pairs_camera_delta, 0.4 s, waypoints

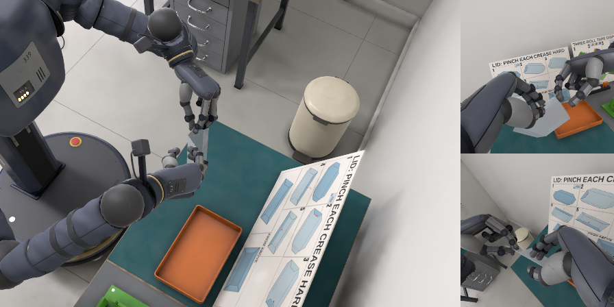R -98 0 924, -10 -45 89, 98 12 18, 14, tips 15 31 124, 23 59 124, 6 63 126, -10 40 66, -21 39 60. L -77 -60 950, -13 90 42, -88 -30 37, 0, tips 16 -42 123, 23 -53 125, 6 -51 122, -10 -43 56, -22 -42 51. Base. Camera 1091, 9 -48 -87

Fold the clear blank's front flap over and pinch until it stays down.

R: position x=-1 y=-7 z=+13 rotation rx=-3.0 ry=+15.0 rz=+7.7 grip=+3 thumb thumb_x=+0 thumb_y=+0 thumb_z=+0 index index_x=+1 index_y=+6 index_z=+2 middle middle_x=+0 middle_y=+0 middle_z=+0 ring ring_x=+0 ring_y=+0 ring_z=+0 little little_x=+0 little_y=+0 little_z=+0 | L: position x=+0 y=+1 z=-1 rotation rx=-0.2 ry=+0.1 rz=+0.1 thumb thumb_x=+2 thumb_y=-31 thumb_z=-16 index index_x=-4 index_y=+19 index_z=-10 middle middle_x=-1 middle_y=+14 middle_z=-9 ring ring_x=+0 ring_y=+0 ring_z=+0 little little_x=+0 little_y=+0 little_z=+0 | base forward=+0 left=+0 turn_left=+0.0
